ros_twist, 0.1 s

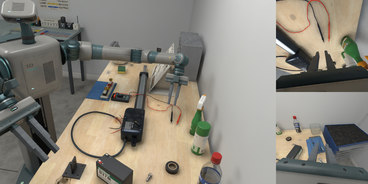R 733 -322 1251, 80 15 -58, 18 -98 0, 27. L 705 453 1026, 18 -49 -86, 95 33 1, 24. Base. Camera 1175 -521 1721, -51 69 -51, 78 62 6

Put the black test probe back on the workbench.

right_twist: {linear: {x: 0.000, y: 0.000, z: 0.000}, angular: {x: 0.00, y: 0.00, z: 0.00}}
right_gripper: {position: 0.027}
left_twist: {linear: {x: -0.174, y: -0.009, z: 0.117}, angular: {x: 0.25, y: 0.10, z: 0.01}}
left_gripper: {position: 0.024}
cmd_vel: {linear: {x: 0.000, y: 0.000}, angular: {z: 0.00}}
